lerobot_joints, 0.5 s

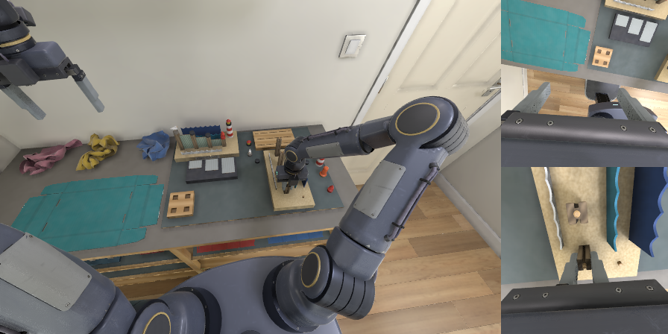R joints 29 35 27 113 -52 46 42, 419 -259 78, 0 0 -100, -13 -99 0, 19. L joints -10 24 -4 42 -20 115 -2, 481 293 497, 0 0 -100, 0 -100 0, 110. Torso joints 560. Base. Head -13 52. Camera 46 -17 747, 60 -14 -79, -22 -97 0
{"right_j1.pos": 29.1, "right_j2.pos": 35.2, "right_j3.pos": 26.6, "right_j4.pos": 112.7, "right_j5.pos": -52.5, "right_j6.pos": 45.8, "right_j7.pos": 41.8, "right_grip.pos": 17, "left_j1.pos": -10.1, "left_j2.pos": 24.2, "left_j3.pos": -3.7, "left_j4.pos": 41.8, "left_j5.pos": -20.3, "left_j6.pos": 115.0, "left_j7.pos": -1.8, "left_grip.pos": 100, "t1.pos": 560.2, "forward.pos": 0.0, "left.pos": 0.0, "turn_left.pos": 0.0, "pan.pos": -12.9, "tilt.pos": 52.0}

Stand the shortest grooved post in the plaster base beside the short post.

{"right_j1.pos": 29.1, "right_j2.pos": 35.2, "right_j3.pos": 26.5, "right_j4.pos": 112.7, "right_j5.pos": -52.5, "right_j6.pos": 45.8, "right_j7.pos": 41.8, "right_grip.pos": 31, "left_j1.pos": -10.1, "left_j2.pos": 24.2, "left_j3.pos": -3.7, "left_j4.pos": 41.8, "left_j5.pos": -20.3, "left_j6.pos": 115.0, "left_j7.pos": -1.8, "left_grip.pos": 100, "t1.pos": 560.0, "forward.pos": 0.0, "left.pos": 0.0, "turn_left.pos": 0.0, "pan.pos": -12.9, "tilt.pos": 52.0}
